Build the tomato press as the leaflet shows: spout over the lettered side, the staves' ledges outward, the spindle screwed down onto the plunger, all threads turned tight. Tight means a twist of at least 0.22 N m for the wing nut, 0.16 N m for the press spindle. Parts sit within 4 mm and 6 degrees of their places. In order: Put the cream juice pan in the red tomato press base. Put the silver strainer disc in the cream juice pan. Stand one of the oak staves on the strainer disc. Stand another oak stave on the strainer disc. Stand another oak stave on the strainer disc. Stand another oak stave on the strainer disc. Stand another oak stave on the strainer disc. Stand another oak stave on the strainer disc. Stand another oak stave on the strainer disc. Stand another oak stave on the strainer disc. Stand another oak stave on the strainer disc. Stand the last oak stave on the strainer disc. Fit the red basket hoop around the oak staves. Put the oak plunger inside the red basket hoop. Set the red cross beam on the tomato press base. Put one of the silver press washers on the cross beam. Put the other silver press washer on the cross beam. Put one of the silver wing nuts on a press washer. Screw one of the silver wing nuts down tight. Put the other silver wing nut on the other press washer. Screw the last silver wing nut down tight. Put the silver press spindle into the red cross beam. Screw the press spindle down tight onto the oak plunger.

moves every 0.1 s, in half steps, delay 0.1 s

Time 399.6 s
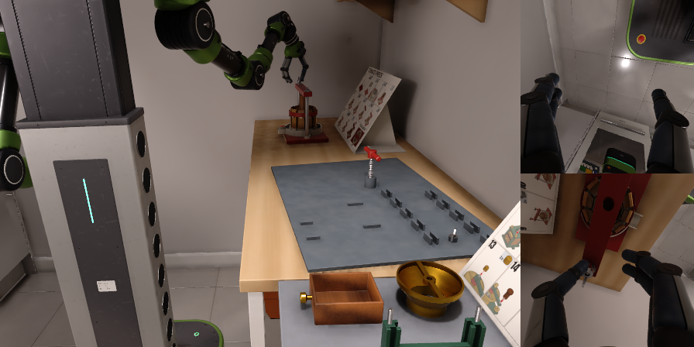C521 R536553680500600501412501453047t500465646i512529647m488529647e489539602 L343646552499595530501530405126t500575645i512426647m488426647e344572467

R466500549t500506499
R495500561t500505499
R524500553
R549500523
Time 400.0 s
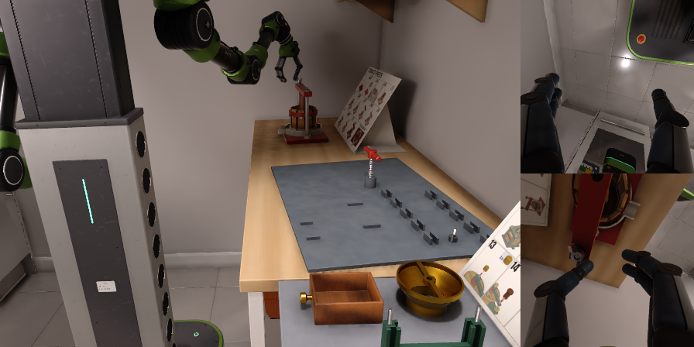C521 R532553688500600500412500453038t500473645i512529647m488529647e487531607 L343646552500595530501530405126t500575645i512426647m488426647e344572467

R557498491
R544498460t500497501
R520498444t500496501
R488498446t500496501
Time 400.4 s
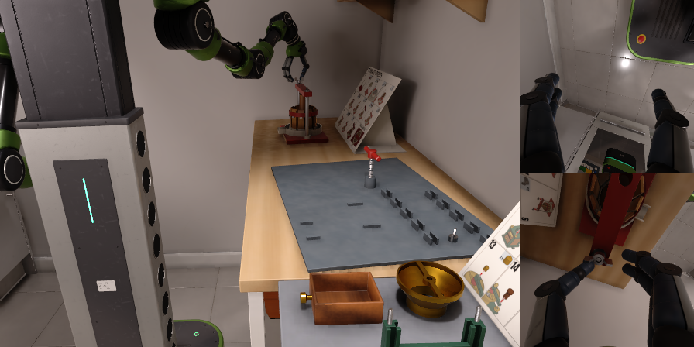C521 R539554687500600500412500452040t500472645i512529647m488529647e490530606 L343646552499595530501530405126t500575645i512426647m488426647e344572467

R463498459t500498500
R462498477
R474498489
Rt500504500
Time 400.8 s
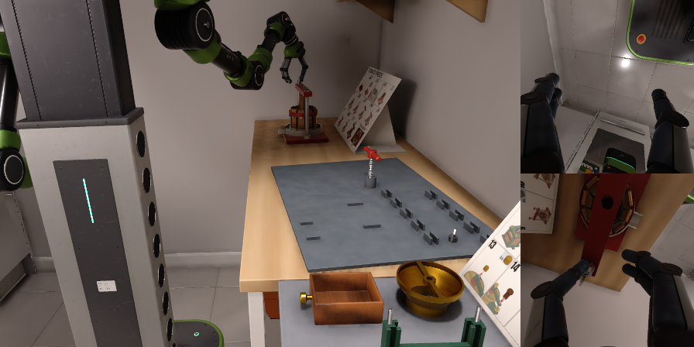C521 R536554680501600500412501453046t500465646i512529647m488529647e488539602 L343646552499595530501530405126t500575645i512426647m488426647e344572467

Rt500506500
Rt500506499
Rt500507499
R492498501
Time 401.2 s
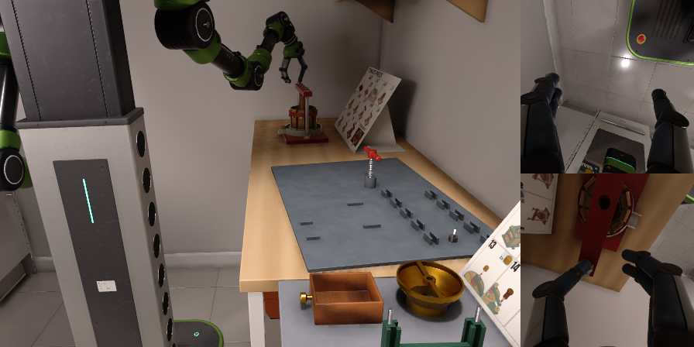C521 R535554680500600500412500453044t500468646i512529647m488529647e488539602 L343646552499595530501530405126t500575645i512426647m488426647e344572467

R475496508t500506499
R460498519
R466498538
R485498552
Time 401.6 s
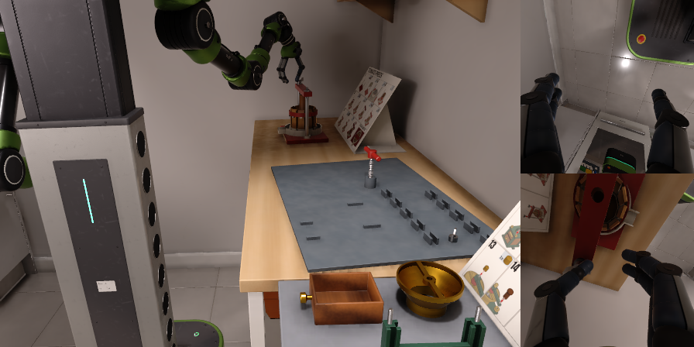C521 R532554682500600500412500453039t500472645i512529647m488529647e487539603 L343646552499595530501530405126t500575645i512426647m488426647e344572467

R516498550t500499500
R542498532
R556500500t500496501
R552498474t500495501
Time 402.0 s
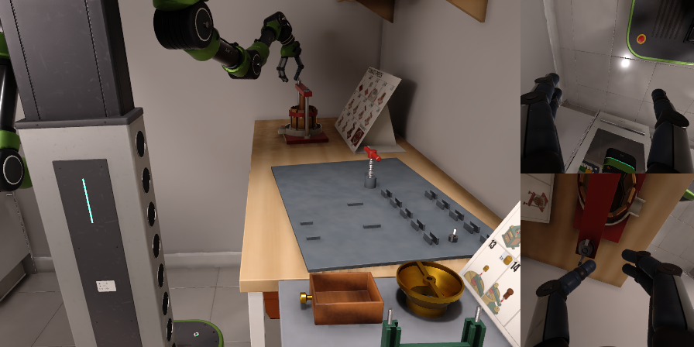C521 R534554690500600499412500453036t500475644i512529647m488529647e487530607 L343646552500595530501530405126t500575645i512426647m488426647e344572467

R529498451t500494501
R501498441t500494501
R469498448
R449498467t500499500
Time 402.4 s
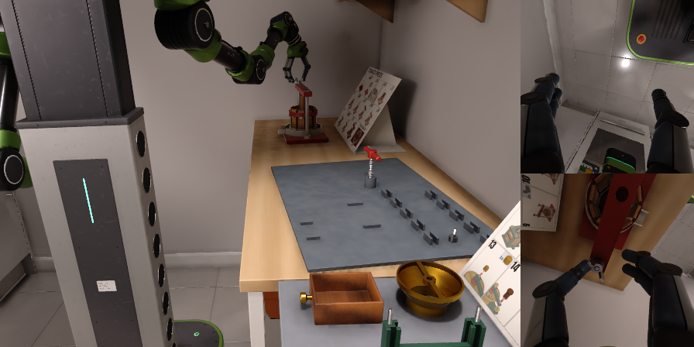C521 R539554681500600500412500452045t500466646i512529647m488529647e490537603 L343646552499595530501530405126t500575645i512426647m488426647e344572467

R442498501
R450498530t500504500
R471500551t500505499
R497500564t500505500
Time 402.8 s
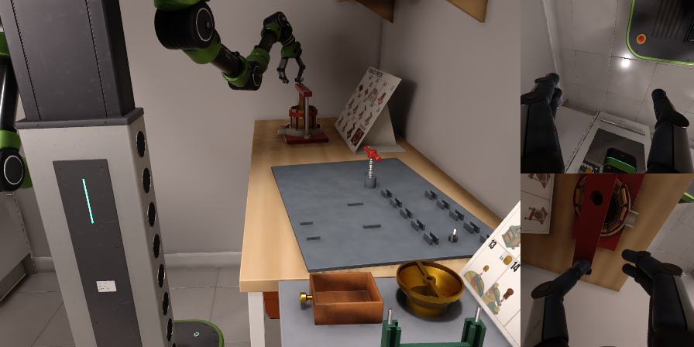C521 R532554683501600500411500454043t500468646i512529647m488529647e486537604 L343646552499595530501530405126t500575645i512426647m488426647e344572467

R526500547t500503500
R550500520
R554498484t500498500
R543498458t500497500
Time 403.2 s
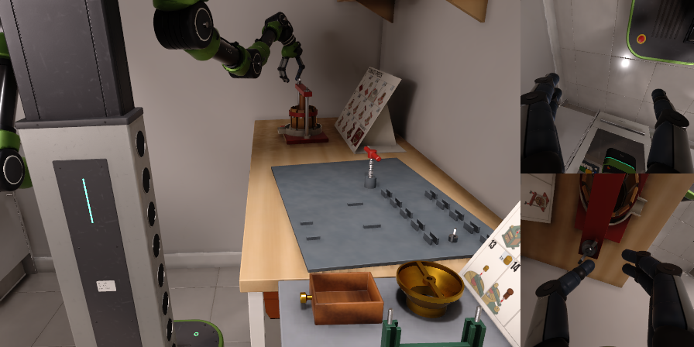C521 R537554689500600499412500453038t500473645i512529647m488529647e489529607 L343646552500595530501530405126t500575645i512426647m488426647e344572467

R513498447t500496500
R487498449
R479498465t500498500
R483498481
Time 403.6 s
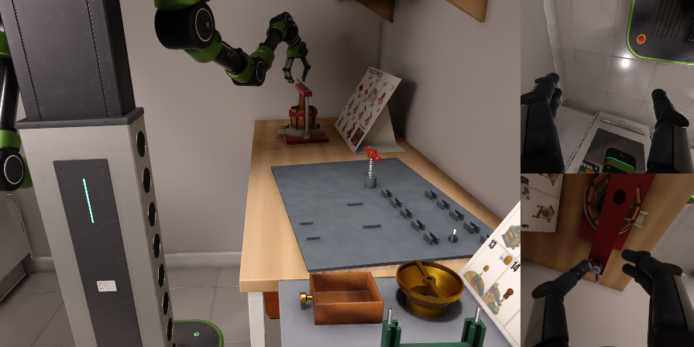C521 R539554682500600500412500452044t500467645i512529647m488529647e490536603 L343646552499595530501530405126t500575645i512426647m488426647e344572467

Rt500502500
Rt500504500
hold
Rt500505500
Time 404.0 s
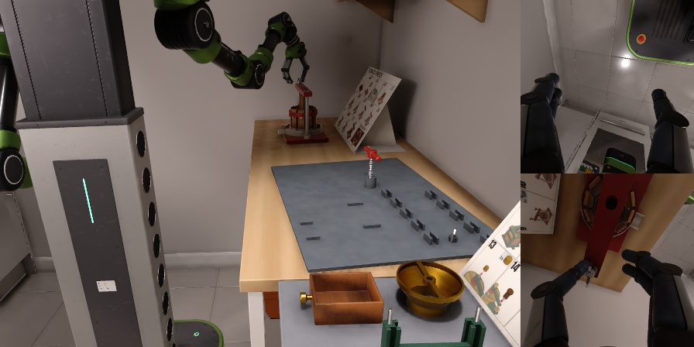C521 R538554681500600500412500453045t500467646i512529647m488529647e489538602 L343646552499595530501530405126t500575645i512426647m488426647e344572467

Rt500505500
Rt500506500
Rt500505499
Rt500505499
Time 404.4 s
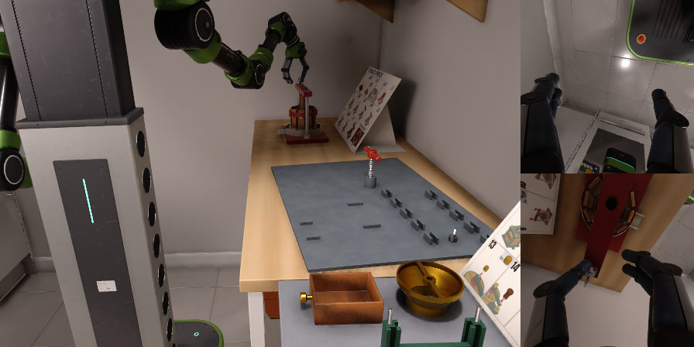C521 R538554681500600500412500453042t500469646i512529647m488529647e489538602 L343646552499595530501530405126t500575645i512426647m488426647e344572467

hold
hold
R481496497
R467496499
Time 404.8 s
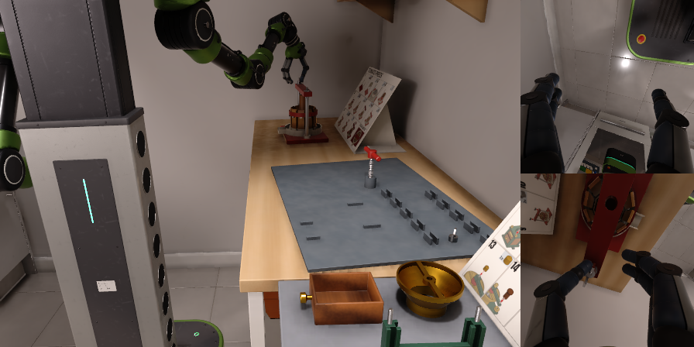C521 R537554681500600500412500453042t500470646i512529647m488529647e489538602 L343646552499595530501530405126t500575645i512426647m488426647e344572467

R458496509
R461496521
R472498531
R483498533t500502499
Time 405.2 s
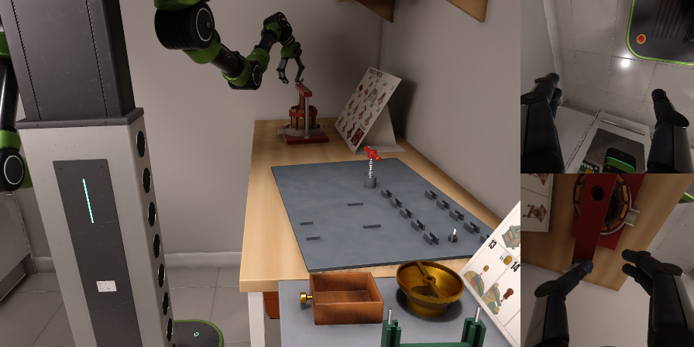C521 R532554683500600500412500453039t500472645i512529647m488529647e486538604 L343646552499595530501530405126t500575645i512426647m488426647e344572467

R493498529
R499500524t500497500
R502500516t500494501
Rt500491502
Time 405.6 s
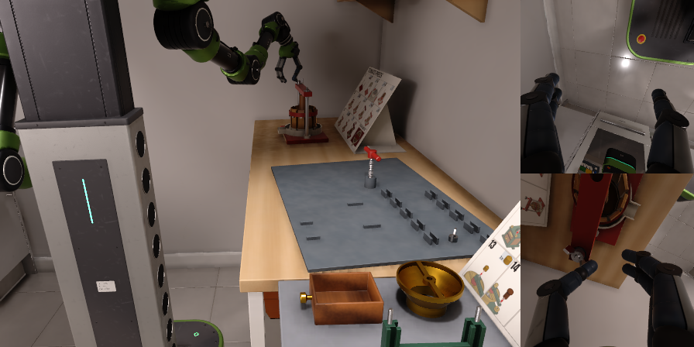C521 R531554686500600500412500453034t500478643i512529647m488529647e486535605 L343646552500595530501530405126t500575645i512426647m488426647e344572467

Rt500489503
Rt500488503
R500502506t500486503
Rt500485503
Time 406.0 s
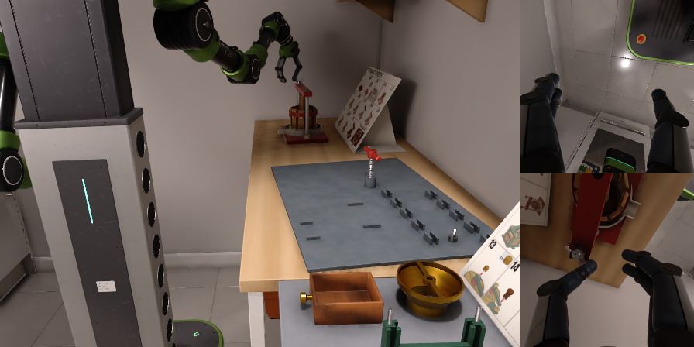C521 R531554686500600500412500453035t500476644i512529647m488529647e486534606 L343646552500595530501530405126t500575645i512426647m488426647e344572467

Rt500485503
Rt500484502
Rt500483502
Rt500483502
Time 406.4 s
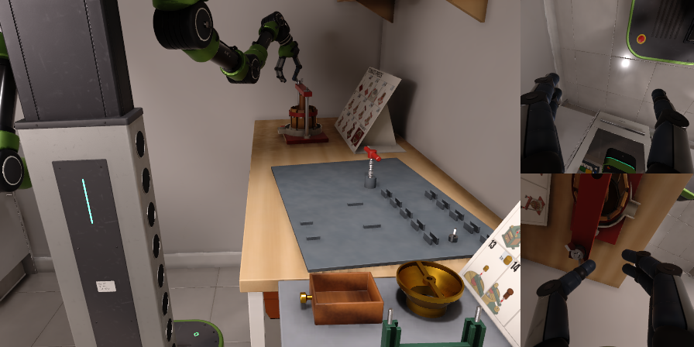C521 R531553686500600500412500453037t500474645i512529647m488529647e486534606 L343646552500595530501530405126t500575645i512426647m488426647e344572467

Rt500483501
Rt500482501
Rt500482501
Rt500482501
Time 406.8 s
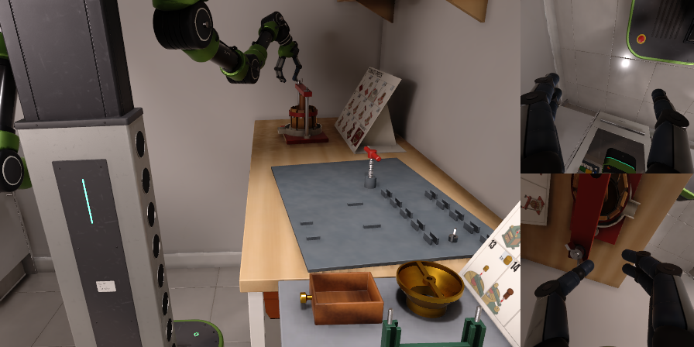C521 R531554686500600500412500453039t500472645i512529647m488529647e486534606 L343646552500595530501530405126t500575645i512426647m488426647e344572467

Rt500482501
Rt500482501
Rt500482501
Rt500481501
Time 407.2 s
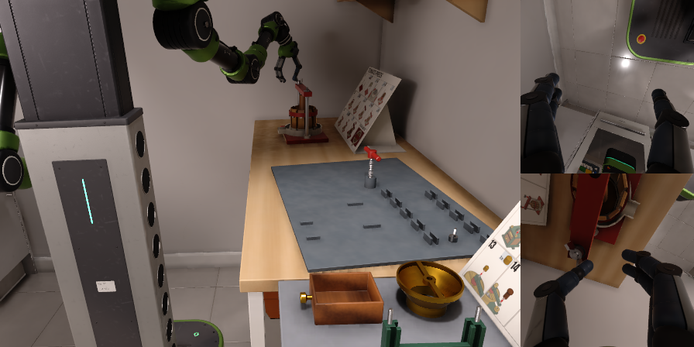C521 R530554686500600500412500453040t500471645i512529647m488529647e486534606 L343646552500595530501530405126t500575645i512426647m488426647e344572467

hold
hold
R505498502t500496502i500495500m500495500
R503490492t500502501
R506478474500500500500t500504500i500495500m500495500
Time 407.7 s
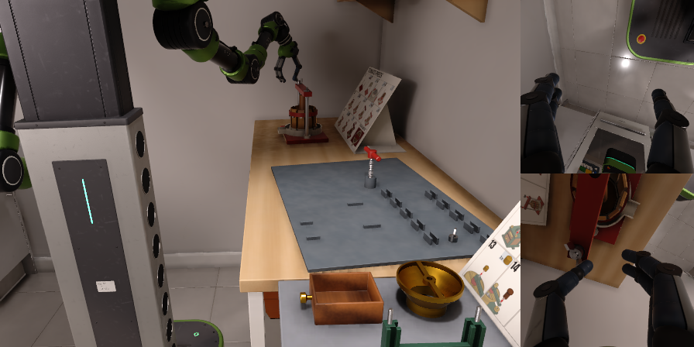C521 R530553686500600500412500453040t500471645i512528647m488528647e486534606 L343646552500595530501530405126t500575645i512426647m488426647e344572467

R513468447500502500500t500501500i500499500m500499500
R526468413500506500500t500508498i500495499m500494499
R541474385500510500500t500515495i500489497m500489497
R554486365500512500500t500503499i500498499m500498499
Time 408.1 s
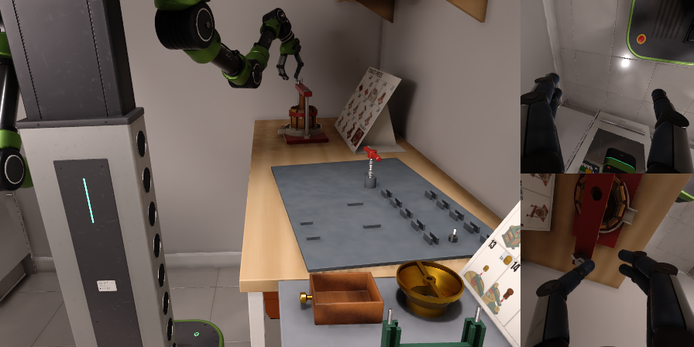C521 R533550679500600500411500454032t500474645i512523647m488523647e487539603 L343646552499595530501530405126t500575645i512426647m488426647e344572467

R563494354498514501500t500498502i500502501m500502501
R567502348498514501500t500494503
R568506348498514501500
R569510350498516501500
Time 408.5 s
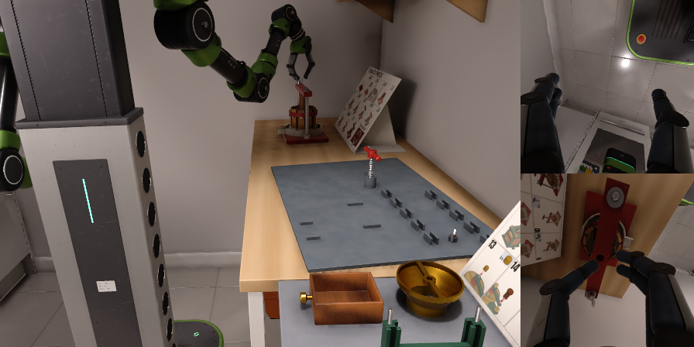C521 R543548656500600501408501461026t500478645i512521646m488521646e493550593 L343646552499595530501530405126t500575645i512426647m488426647e344572467

R569514350498516501500
R573520352498516501500
R576526355500516500500
R580534360500518500500
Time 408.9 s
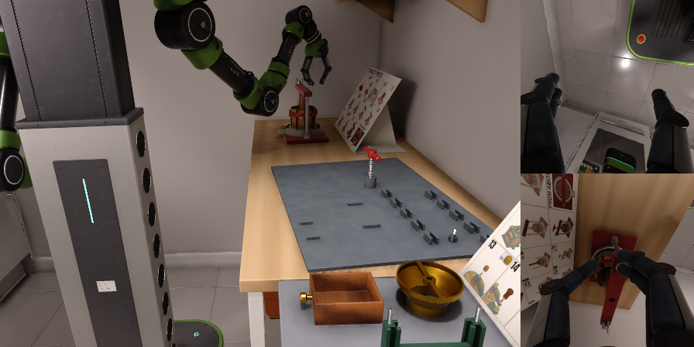C521 R557551627500600501404500471027t500477646i512522647m488521647e502560576 L343646552499595530501530405126t500575645i512426647m488426647e344572467

R583542366498518501500
R583552372497520499500
R586562379499520498500
R587574388499520498500
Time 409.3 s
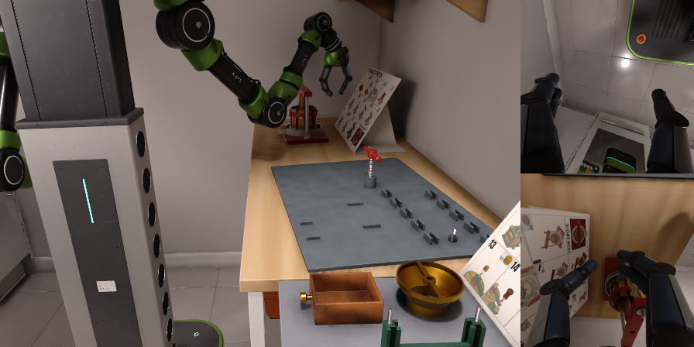C521 R570558607500600500402500480027t500477646i512522647m488521647e505564566 L343646552499595530501530405126t500575645i512426647m488426647e344572467

R591584397500520500500
R594594409500520500500
R593600418499520498500
R589602428499520498500
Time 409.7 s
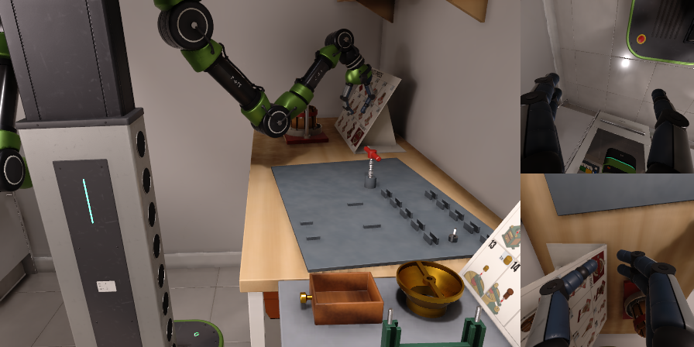C521 R588574587499600500400499494027t500477646i512522647m488522647e508569553 L343646552499595530501530405126t500575645i512426647m488426647e344572467

R580598436499518498500
R562582452501516497500
R544558466
R523532482501506497500
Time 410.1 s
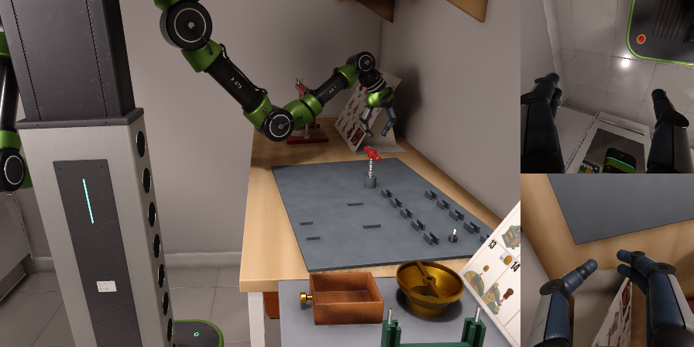C521 R600589577499600500400499503027t500477646i512522647m488522647e510569548 L343646552499595530501530405126t500575645i512426647m488426647e344572467

R510512492
hold
hold
hold
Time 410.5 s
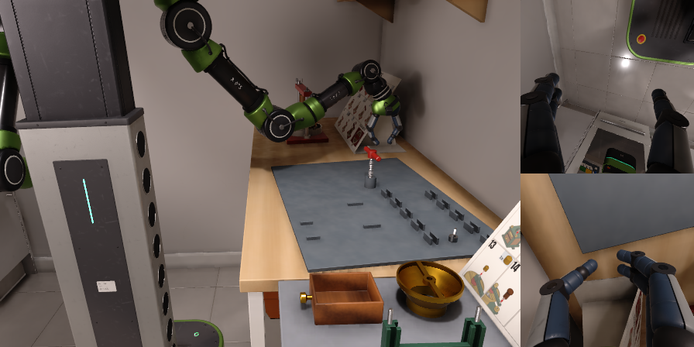C521 R603594575500600500400500506027t500477646i512522647m488522647e510569547 L343646552499595530501530405126t500575645i512426647m488426647e344572467

R497492499 L499494498
R497480499e500482500 L497482499e498482501
R497460499e500464500 L497464499e500464500
R498446501e501448502 L497448499e500450500
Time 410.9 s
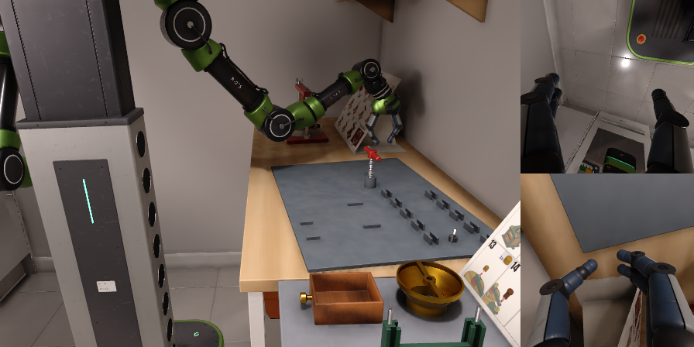C521 R603592575500600500400500506027t500477646i512522647m488522647e510568547 L343644552499595530501530405126t500575645i512426647m488426647e344571467

R497442499e501446502 L497444499e497446499
R497446499e500448500 L499448498e497448499
R497460499e498458501 L499464498e498456501
hold
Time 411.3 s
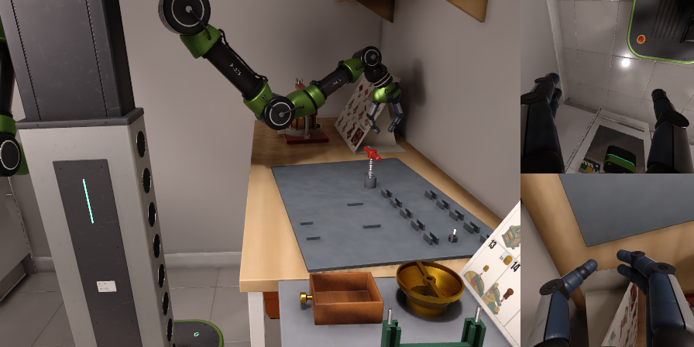C521 R603582575500600500400500506027t500477646i512522647m488522647e511558547 L343634552499595530501530405126t500575645i512426647m488426647e344561467

L498494501
hold
L498498501
hold
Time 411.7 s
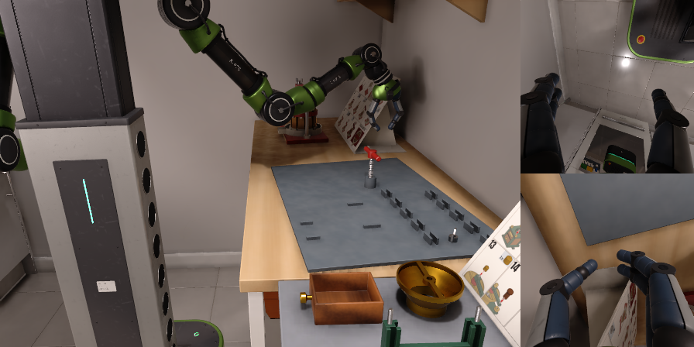C521 R603581575500600500400500506027t500477646i512522647m488522647e510557547 L343634552499595530501530405126t500575645i512426647m488426647e344560467

hold
B499500497
B496500488
B491501475
B486502460
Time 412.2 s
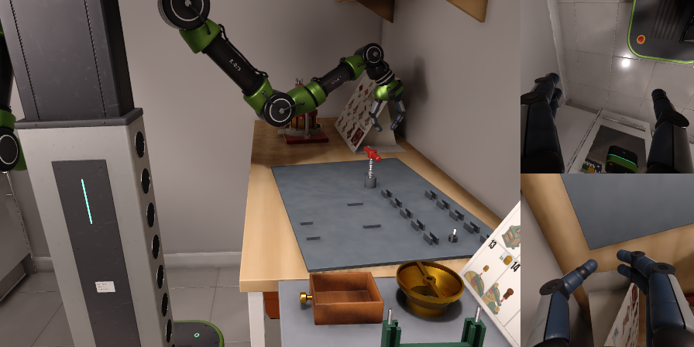C521 R605581570500600500400500508027t500477646i512522647m488522647e511557545 L344634553500596530499530404126t500575645i512426647m488426647e343560468

B482502447
B479502437
R498498496 B476503431
B475504426
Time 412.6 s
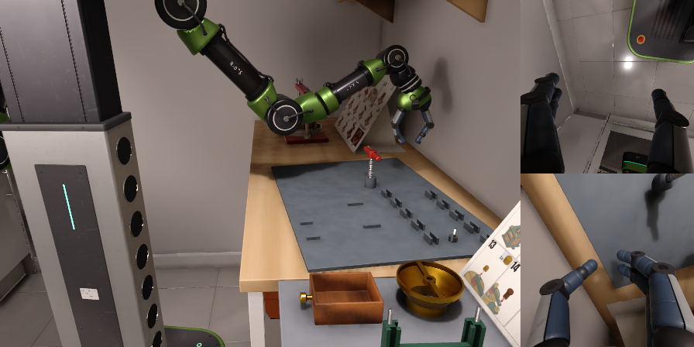C521 R612581527500600500403500524027t500477646i512522647m488522647e515557521 L352634552505595529483530406126t500575645i512426647m488426647e338559469

B474504424
B475503426
B477503432
B480503439
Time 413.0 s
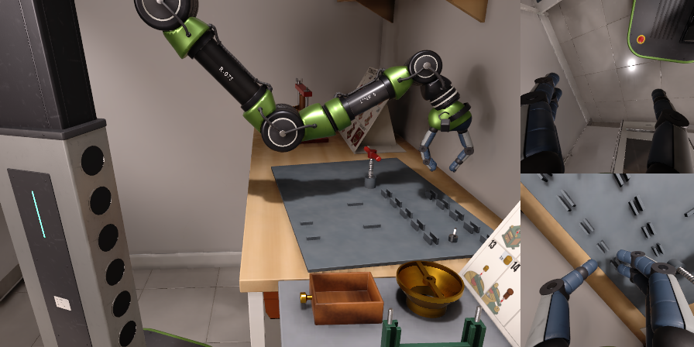C521 R608581464500600500412500547027t500477646i512522647m488522647e512556477 L362634550512595528461530413126t500575645i512426647m488426647e328560473

B483502449
B487501462
B492500477
B497500490
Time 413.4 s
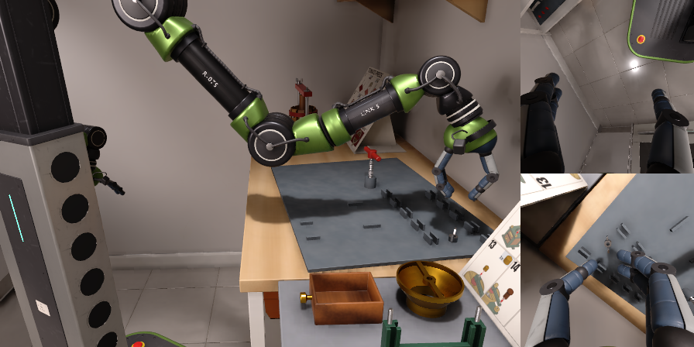C521 R602581435500600501417500556027t500477646i512522647m488522647e508556461 L367634549515595526452530418126t500575645i512426647m488426647e324560476

hold
hold
hold
hold
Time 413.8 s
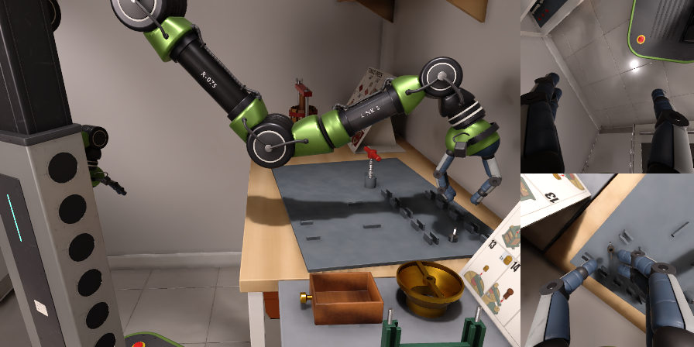C521 R602581433500600500418500557027t500477646i512522647m488522647e508556458 L368634549515595526451530418126t500575645i512426647m488426647e324560477

hold
R499512503
R501530508
R504556516500498500500
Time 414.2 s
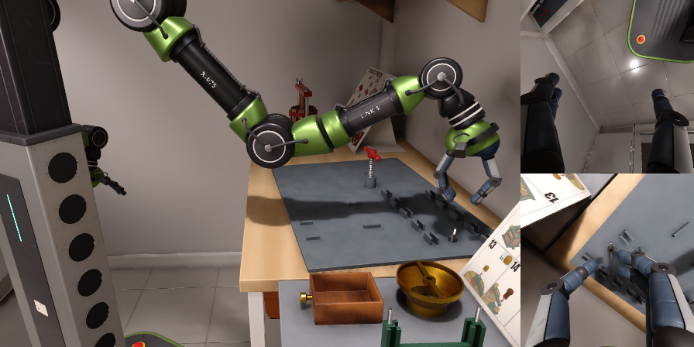C521 R602583434500600500418500557027t500477646i512522647m488522647e507557458 L367634549515595526451530418126t500575645i512426647m488426647e324560476

R506570519
R505568517500498500500
R502554514
R499532509
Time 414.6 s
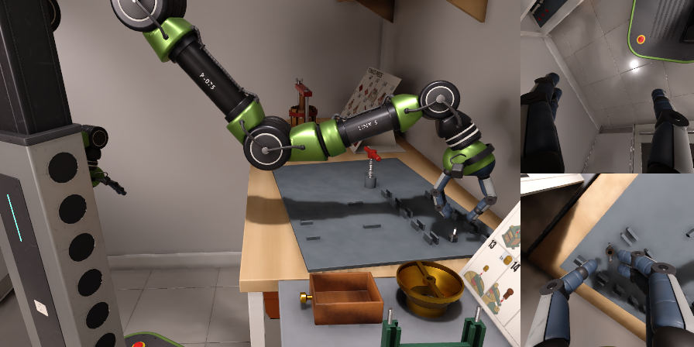C521 R603595437500600500417500556027t500477646i512522647m488522647e505558460 L367634549515595526451530418126t500575645i512426647m488426647e324560476

hold
hold
R498498501
hold
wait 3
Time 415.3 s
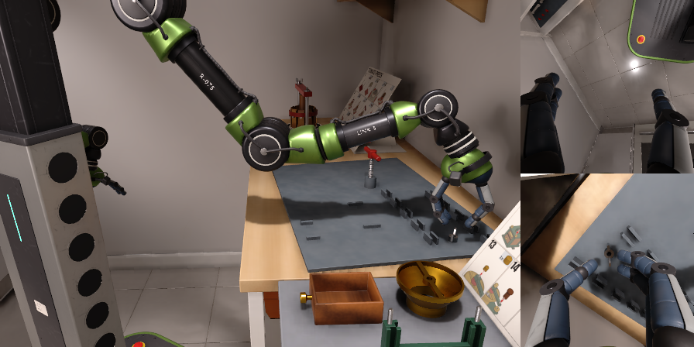C521 R603597437500600500417500556027t500477646i512522647m488522647e505559460 L367634549515595526451530418126t500575645i512426647m488426647e324560476

hold
R498510501
R498522501
R497540503
R497546503
R496542502
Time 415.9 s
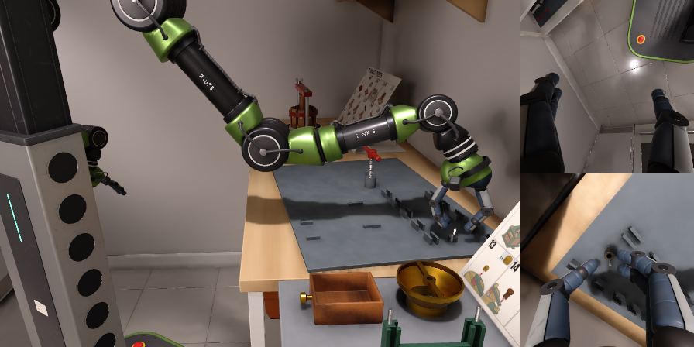C521 R603600437500600500417500556027t500477646i512522647m488522647e504559460 L367634549515595526451530418126t500575645i512426647m488426647e324560476

R498530501
R497516499
hold
hold
